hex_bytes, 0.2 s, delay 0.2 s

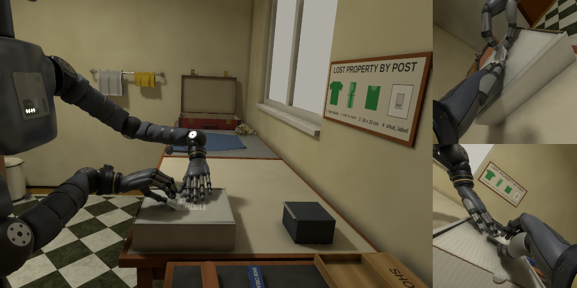R -123 340 756, 73 67 14, 67 -74 7, 16, tips 15 31 125, 21 62 125, 4 62 125, -13 62 122, -28 65 110. L -48 398 864, 17 97 -18, 4 18 98, 29, tips 56 -104 74, 27 -143 97, 4 -153 102, -17 -144 98, -39 -120 88. Base. Camera 442, 1 23 97, 100 -5 0

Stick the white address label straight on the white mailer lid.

8037D47CA8367DA801D58800800800800800800800800800800800800800800800800800800800800800DA38008008007F57F47FB8007FC7F4800800800800800800800800800
